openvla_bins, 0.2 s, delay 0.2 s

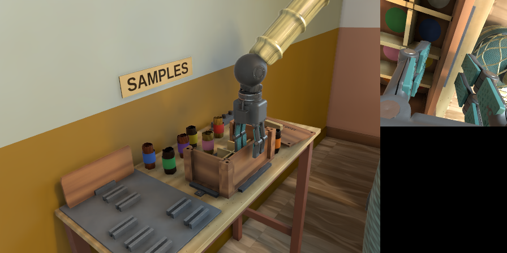R 176 61 872, 7 92 40, 76 21 -62, 47. Camera 507, -6 -91 -40

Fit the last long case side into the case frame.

128 126 127 128 128 128 128
